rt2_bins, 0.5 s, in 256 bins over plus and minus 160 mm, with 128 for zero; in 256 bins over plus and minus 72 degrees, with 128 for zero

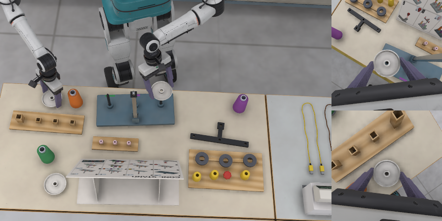R 356 -513 17, 7 -15 -99, -90 -43 0, 90. L 531 -50 162, 33 11 -94, 31 -95 0, 90. Base. Camera 1273 -324 1677, -39 16 -91, 30 95 4

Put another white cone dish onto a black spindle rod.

0 128 128 128 128 128 128 87 129 128 104 128 128 128 87 128 128 128
